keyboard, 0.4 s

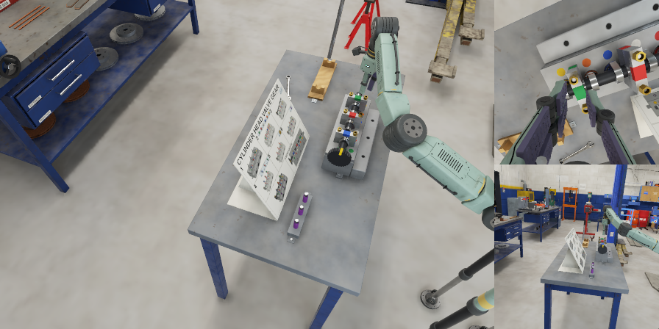R 424 896 1034, -1 100 1, -68 0 -73, 25. Base. Camera 1107, -2 80 60, 100 3 0

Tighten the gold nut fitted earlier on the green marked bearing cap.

> d8 f10 s3 q3
